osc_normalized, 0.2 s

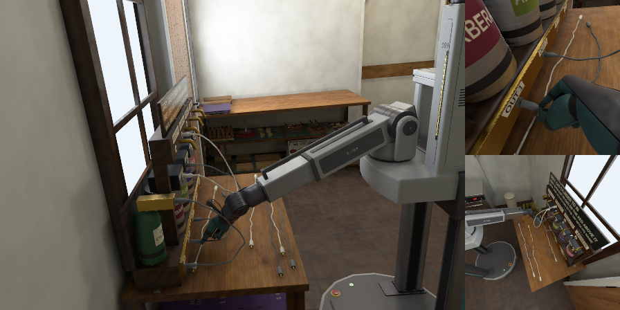R 787 101 43, 63 31 -71, 7 -94 -34, 0, tips 16 45 121, 16 62 122, 6 36 81, -8 29 69, -17 31 61. Base. Camera 621 1229 798, 2 -94 -34, -100 1 -8

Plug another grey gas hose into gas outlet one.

[0.028, 0.007, 0.014, 0.000, 0.000, 0.000, 1.00, 0.002, 0.016, -0.005, 0.000, -0.014, 0.000, 0.003, 0.001, -0.007, -0.002, 0.000, -0.007, 0.002, 0.000, -0.006, 0.000, 0.000, 0.000]
